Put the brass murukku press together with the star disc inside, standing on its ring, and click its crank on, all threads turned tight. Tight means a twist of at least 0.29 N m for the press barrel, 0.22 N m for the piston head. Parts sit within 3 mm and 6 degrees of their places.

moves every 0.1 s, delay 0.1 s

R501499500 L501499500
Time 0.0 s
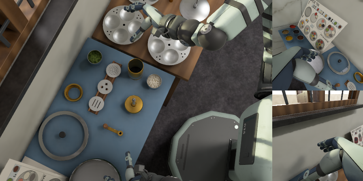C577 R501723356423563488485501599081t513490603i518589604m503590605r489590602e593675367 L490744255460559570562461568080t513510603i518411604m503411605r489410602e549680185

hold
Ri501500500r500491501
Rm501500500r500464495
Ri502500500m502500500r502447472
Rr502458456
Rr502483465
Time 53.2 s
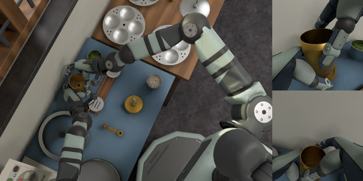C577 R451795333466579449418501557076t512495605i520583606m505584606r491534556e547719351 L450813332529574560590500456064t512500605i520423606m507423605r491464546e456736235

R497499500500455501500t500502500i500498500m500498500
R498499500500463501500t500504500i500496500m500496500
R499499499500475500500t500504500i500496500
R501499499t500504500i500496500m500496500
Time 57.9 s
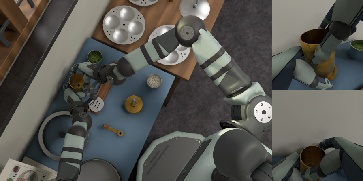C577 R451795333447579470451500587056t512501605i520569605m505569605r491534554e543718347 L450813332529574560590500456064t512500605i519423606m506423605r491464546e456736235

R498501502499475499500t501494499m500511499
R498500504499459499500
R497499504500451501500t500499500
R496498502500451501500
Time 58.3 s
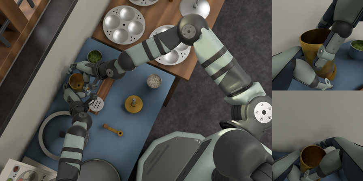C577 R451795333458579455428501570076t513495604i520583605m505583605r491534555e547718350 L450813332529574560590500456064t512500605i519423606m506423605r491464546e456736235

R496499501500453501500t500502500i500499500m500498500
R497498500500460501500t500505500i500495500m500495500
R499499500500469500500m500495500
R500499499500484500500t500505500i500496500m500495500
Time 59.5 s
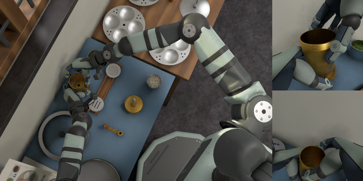C577 R451795333467579448416501554058t512499604i520570605m505569605r491534555e548719351 L450813332529574560590500456064t512500605i519423606m506423605r491464546e456736235

R503500496501538501500t500498500i500512500m500516500e477502482
R501499497501520501500t500495500i500514499m500517499
R500500500500496500500t500496500i500507499m500507499 Lt504461494
R498500503500475499500i500503500m500501500
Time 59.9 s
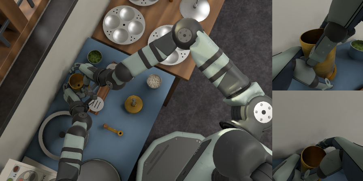C577 R451795332445579472455500589072t512497604i520581605m505583605r491534555e542718346 L450813332529574560590500456064t512500605i519423606m506423605r491464546e456736235

R498500504500459499500
R497499503500451500500
R496498502500451501500
R496499502500453501500t500502500i500499500m500498500
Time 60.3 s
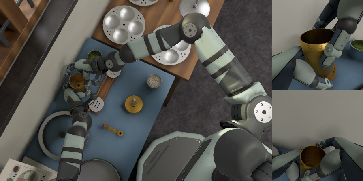C577 R451795333467579449417501555076t512495604i520584605m505584605r491534555e547719351 L450813332529574560590500456064t512500605i519423606m506423605r491464546e456736235

R497499501500460500500t500505500i500495500m500495500
R499499500500469500500t500505500m500495500
R501498499500483500500t500505500i500496500m500495500
R502499498499497500500t500499500i500496500m500495500
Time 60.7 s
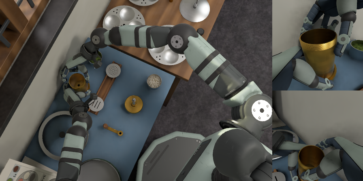C577 R450795333500579439400500499068t513499604i520580605m505580605r491534555e539730346 L450813332529574560590500456064t513500605i519423606m506423605r491464546e456736235

R502499499499510500500t500498500i500496500m500495500
R503499499500520500500i500496500m500495500
R504500499501531500500i500496500m500495500
R505500498500540500500i500496500m500495500e520479513
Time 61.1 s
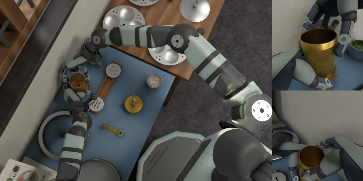C577 R450795333494579439400500510064t512498604i520575605m505574605r491534555e542726348 L450813332529574560590501456064t513500605i519423606m506423605r491464546e456736235

R505500498500546500500i500496500m500495500e513485507
R505500497501550500500i500495500m500495500e498489496
R504499497501547500500t500502500i500508500m500510500e484495487
R502499496501538501500t500498500i500513500m500516500e477499481
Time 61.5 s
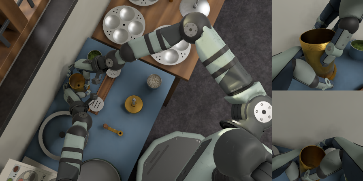C577 R451795333458579455428501569059t512498604i520570605m505569605r491534555e547718351 L450813332529574560590501456064t513500605i519423606m506423605r491464546e455736234

R501499497501520501500t500497500i500513499m500516499e482502486
R500500499501496500500i500506499m500507499
R499501502500475499500i500502500m500501500
R498500504500459499500t500499500
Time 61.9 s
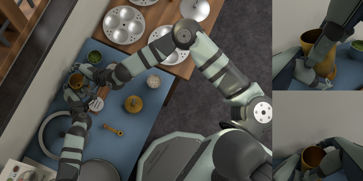C577 R451795332447579469450500587076t512496604i520583605m505585605r491534555e543718347 L450813332529574560590500456064t513500605i520423606m506423605r491464546e456736235

R497499504500451500500
R496498503500451501500
R496498502499453501500t500502500i500499500m500499500
R497498500500460501500t500506500i500495500m500495500
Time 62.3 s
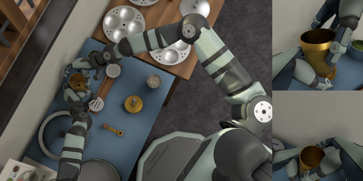C577 R450795333476579444408500540077t512495604i520584605m505584605r491534555e546721350 L450813332529574560590501456064t513500605i519423606m506423605r491464546e456736235

R499499499500469500500
R501499499500483500500t500505500i500496500m500495500
R502499499500497500500t500499500i500496500m500495500
R502499499500510500500i500496500m500495500
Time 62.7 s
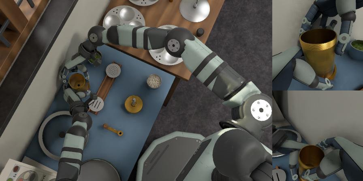C577 R450795333503579439400500495066t513500604i520579605m505579605r491534555e538731345 L450813332529574560590500456064t513500605i519423606m506423605r491464546e456736235

R503499499500520500500i500496500m500495500
R504500499500532500500i500496500m500495500
R505500499500541500500i500496500m500495500e522479514
R505500497500546500500i500496500m500495500
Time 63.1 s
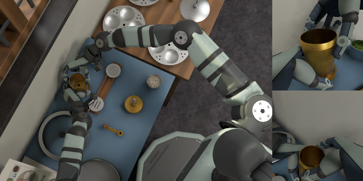C577 R450795333486579440403500523062t513498604i520574605m505573605r491534555e544723349 L450813332529574560590501456064t513500605i519423606m506423605r491464546e456736235

R505500497501550500500i500495500m500495500
R504499496501547500500t500502500i500508500m500509500
R502498496501537501500t500498500i500513500m500516499
R500499498501519501500t500497500i500513499m500516499
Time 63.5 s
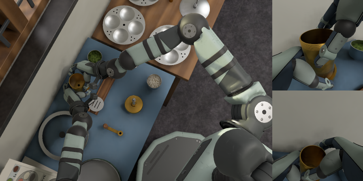C577 R451795333451579463441501580060t513498604i520571606m505571606r491534555e545717349 L450813332529574560590501456064t513500605i519423606m506423605r491464546e456736235

R500500500501496500500m500507499
R499501502500475499500i500502500m500501500
R498500503499460499500t500499500
R497498504500452500500
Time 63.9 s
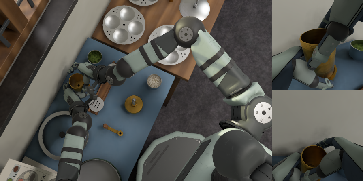C577 R451795333451579463440501580076t513495604i520584605m505585605r491534555e545717348 L450813332529574560590501456064t513500605i519423606m506423605r491464546e456736235

R496498503500451501500
R496498501500453501500t500502500i500499500m500498500
R497499500500460501500t500506500i500495500m500495500
R499499499500469500500m500494500 Lt502461494i498519499
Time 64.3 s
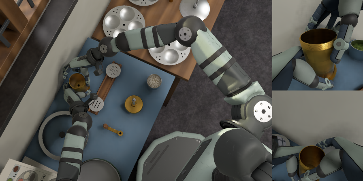C577 R450795333486579440403500523075t513495604i520583605m505584605r491534555e544723349 L450813332529574560590501456064t513500605i519423606m506423605r491464546e456736235

R501499498499482500500t500505500i500496500m500494500
Rt500499500i500496500m500495500
Rt500499500i500496500m500495500
R501499500i500496500m500495500
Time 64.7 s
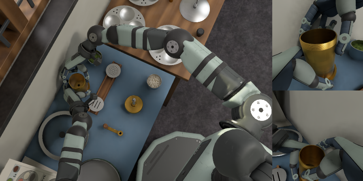C577 R450795333504579439400500493064t513500604i520577605m505576605r491534555e538732344 L450813332529574560590500456064t513500605i520423606m506423605r491464546e456736235

Ri500496500m500495500
Ri500496500m500495500
Ri500496500m500495500
Ri500495500m500495500
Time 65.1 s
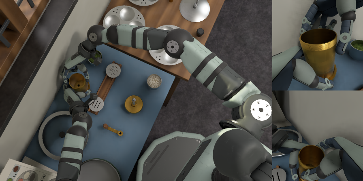C577 R450795333504579439400500494059t513499604i520572605m505570605r491534555e538732344 L450813332529574560590500456064t513500605i520423606m506423605r491464546e456736235

Ri500495500m500500501
R502500499500505500500i500499500m500501500
R503500499500516500500t500509501i500497500m500496499
R504499500501528500500t500518500i499493499m500492498r500500498
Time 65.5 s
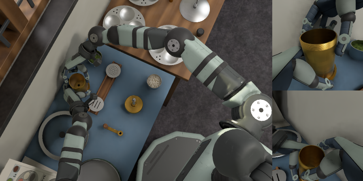C577 R450795333500579438400500500057t513499604i520569606m505569605r491534555e539731345 L450813332529574560590500456064t513500605i520423606m506423605r491464546e456736235

R505499499501537500500t501525499i499490498m500489497e523474515
R505499497500543500500t502523499i499490499m500490498r500500497e518482511
R504499496500548500500t503524499i499489499m500489498
R503499495501549500500t503519499i499491499m500491498
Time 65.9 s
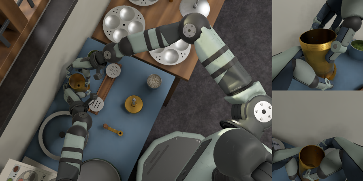C577 R451795333467579448416501554053t511502604i520568605m505567605r491534552e548720351 L450813332529574560590500456064t512500605i520423606m506423605r491464546e456736235

R502499495501542501500t501507500i500497499m500497499r500500501
R501499495501531501500t500499500i500501500m500501500
R499499498500508501500
R498499500500485500500t501500500i500501500
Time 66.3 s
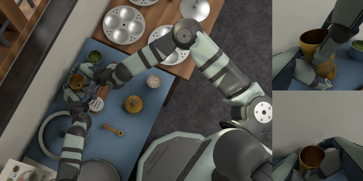C577 R451795333445579471453500588057t510500604i520569605m505569605r491534553e542717346 L450813332530574560590500456064t512500605i520423606m506423605r491464546e456736235

R498500502500467499500t501499500i500501500m500500499
R497500503499455500500t500498500i500503500m500502500
R496499503499450501500t500494500i500507500m500508500r500500501
R496499502500451501500t501492499i500513500m500514500r500500502
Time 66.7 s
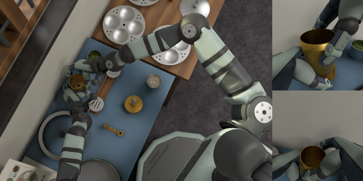C577 R451795333467579448417501555060t511498604i520571605m505570605r491534553e547718350 L450813332529574560590500456064t512500605i520423606m506423605r491464546e456736235

R497499500500457500500t501506500i500495500m500495500r500500502
R498499500500465500500t501507501i500496500m500495501
R500499500500476500500t501507500i500497499m500495500r500500501
R501499499t500501500i500499500m500497500
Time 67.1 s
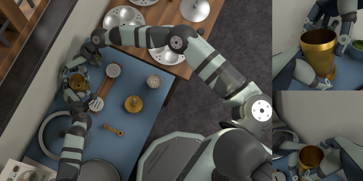C577 R450795333500579439400500500060t512499605i520572606m505572606r491534555e540728346 L450813332529574560590500456064t512500605i520423606m506423605r491464546e456736235

R502499499500504500500t500499500i500495500m500495500
R503499499500515500500m500495500 Lt504460494
R503499499500526500500i500495500m500495500
R504500499500537500500t500505501i499499500m500498500e522478515
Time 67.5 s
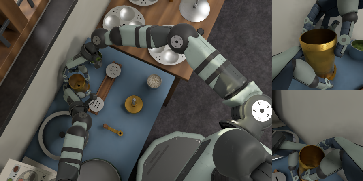C577 R450795333494579439400500510057t512499604i520569605m505568606r491534556e541727347 L450813332529574560590500456064t512500605i520423606m506423605r491464546e456736235

R506500499500544500500t501514501i499496500m500495499r500500498
R506500498500547500500t502523500i499492499m500492498
R505500496501549500500t502519500
R503499496501542501500t501506501i500497500m500497500r500500501
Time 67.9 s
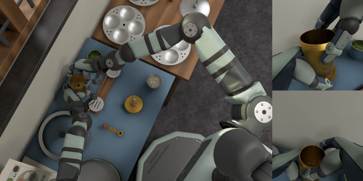C577 R451795333458579455427501569053t512502605i520568605m505568606r491534554e548718351 L450813332529574560590500456064t512500605i520423606m506423605r491464546e455736234

R501499496501531501500t500498500i500501500m500501500
R499499498501508500500t500498500i500501500
R498499500500485500500t501498500i500501500m500501500
R498500503499467500500t500498500i500501500m500501500
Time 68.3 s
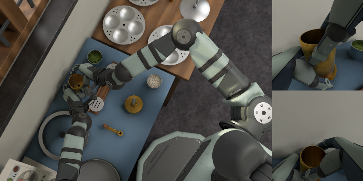C577 R451795332447579469450500587058t511499605i520570605m505570606r491534555e542717345 L450813332529574560590500456064t513500605i520423606m506423605r491464546e456736235

R498500504499455500500t500497500i500503500m500502500
R497499503500451500500t500494499i500508500m500507500
R496499502500452501500t501493499i500513500m500512500
R496499500500456501500t501503500i500496500m500495500
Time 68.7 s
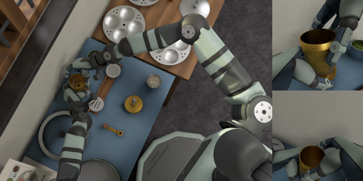C577 R450795333476579443408500540068t512494604i520576606m505575606r491534555e547719350 L450813332529574560590501456064t513500605i520423606m506423605r491464546e456736234

R498499500500464500500i500497499m500496499
R500499500500476500500i500498499m500497499
Rt500504500i500499500m500498500
R502499499500504500500t500504500i500495500m500495500
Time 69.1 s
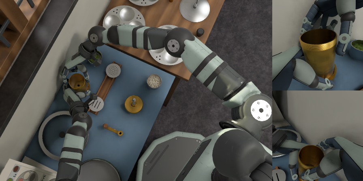C577 R450795333503579439400500495062t513499605i520575605m505573605r491534555e538731344 L450813332529574560590500456064t513500605i520423606m506423605r491464546e455736234

R503499499500515500500t500504500
R504499499500526500500t500499500i500495500m500495500
R504500499500537500500i500495500m500499500e521478515
R505500498500544500500i500495500
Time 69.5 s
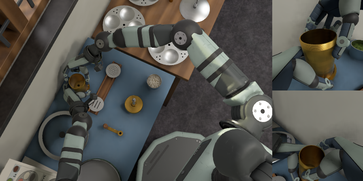C577 R450795333486579440403500523057t512499605i520569605m505568606r491534555e543724348 L450813332529574560590500456064t513500605i520423606m506423605r491464546e455736234

R505500497501548500500t501507501i500499500m500498499
R505500497501549500500t501511501i499497500m500495499r500500499
R504499496501542501500t501508501i499501501m500499500
R502498497501531501500t501500500i500508500m500507500r500500501
